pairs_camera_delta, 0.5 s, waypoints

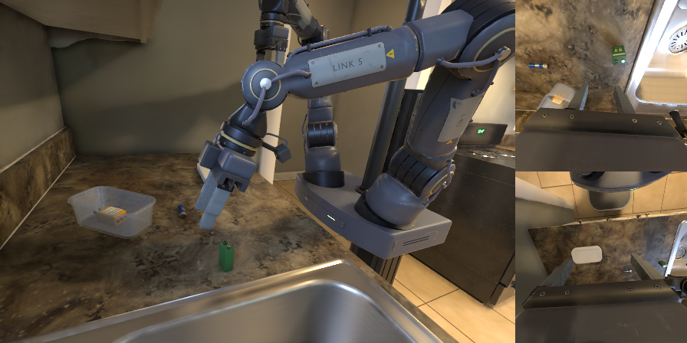R 29 -275 708, -9 94 33, 40 34 -85, 110. L -89 68 415, -45 87 20, 33 36 -87, 48. Camera 307, 9 -94 -33

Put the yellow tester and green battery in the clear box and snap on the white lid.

R: position x=+0 y=+0 z=+0 rotation rx=+0.0 ry=+0.0 rz=+0.1 | L: position x=+50 y=+28 z=+2 rotation rx=+2.1 ry=-12.0 rz=-8.9
